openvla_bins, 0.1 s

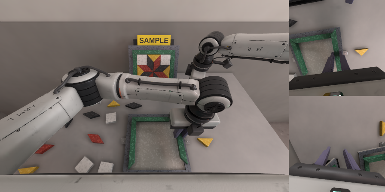R 220 -15 566, 0 61 80, -37 74 -56, 56. L 140 152 438, -1 60 80, 100 0 1, 21. Base. Head 0 53. Camera 496, 0 -61 -79

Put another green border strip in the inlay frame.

128 128 128 128 128 128 111 128 131 127 128 128 128 0 128 128 128 128 128
